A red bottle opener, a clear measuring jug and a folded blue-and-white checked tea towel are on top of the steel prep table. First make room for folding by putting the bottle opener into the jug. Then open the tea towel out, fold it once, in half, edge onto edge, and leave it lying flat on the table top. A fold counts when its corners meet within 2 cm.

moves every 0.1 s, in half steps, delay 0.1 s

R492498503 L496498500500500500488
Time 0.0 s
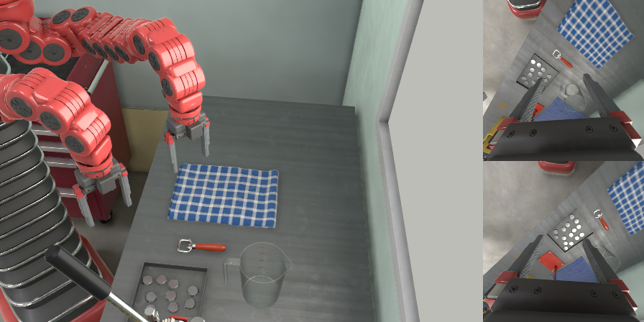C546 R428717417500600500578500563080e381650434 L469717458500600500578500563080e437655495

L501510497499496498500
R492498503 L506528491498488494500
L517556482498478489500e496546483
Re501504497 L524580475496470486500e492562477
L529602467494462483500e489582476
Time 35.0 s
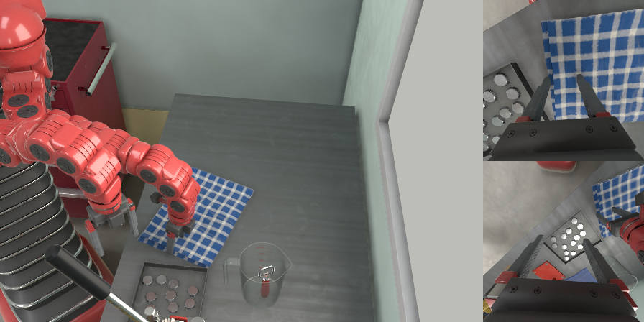C546 R428745417500600500578500563080e381678435 L453798454482598508542500591054e421712464

L496498500
L496500500
hold
hold
hold
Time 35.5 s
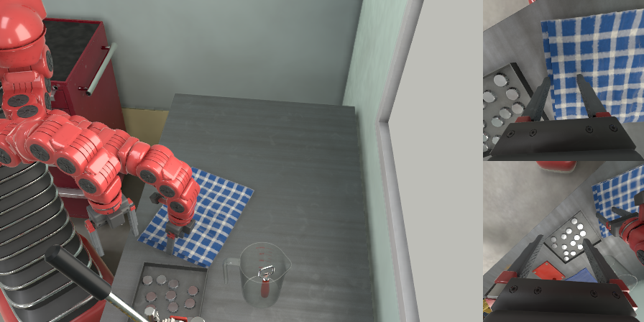C546 R428745417500600500578500563080e381678435 L453798454482598508542500591054e421712464

L498498504500500500490
L499498506500500500490
L501498509500500500490
L501500509500500500490
L502500511500500500490
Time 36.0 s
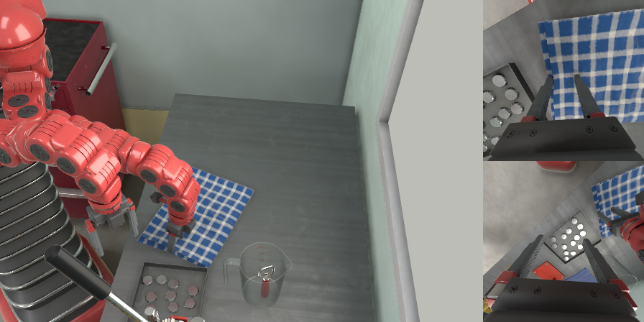C546 R428745417500600500578500563080e381678435 L454798455482598508542500591040e422712464

L501498509500500500490
L502498511500500500490
L499500510499500498490
L500500512499500498490
L499498510500500500490
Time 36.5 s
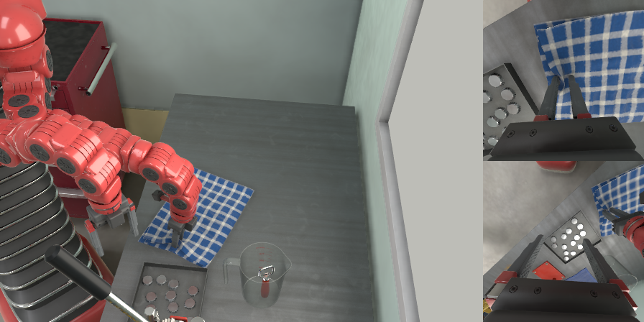C546 R428745417500600500578500563080e381678435 L454798457482598508542500591015e422712465

L502498511500500500493
L502500511500500500495
hold
hold
L498500504
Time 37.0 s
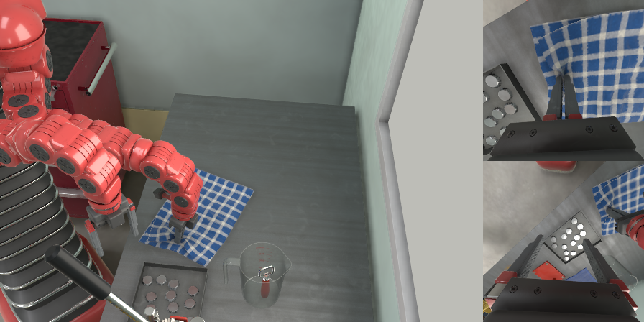C546 R428745417500600500578500563080e381678435 L455798458482598508542500591004e423712467

hold
hold
L500484507
L502468511
L503450515
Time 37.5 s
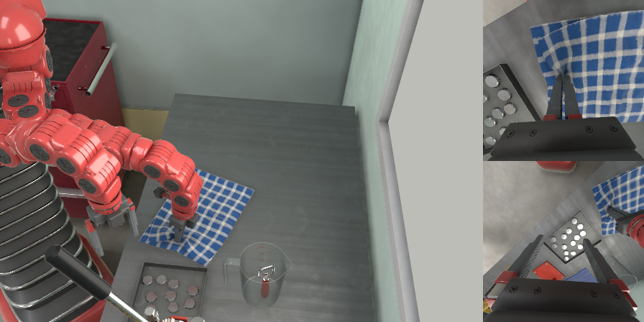C546 R428745417500600500578500563080e381678435 L455797459482598508542500591004e423712467

L504438517e505466504
L504440514e508460505
L501452513501500502500e515460505
L500470507
hold
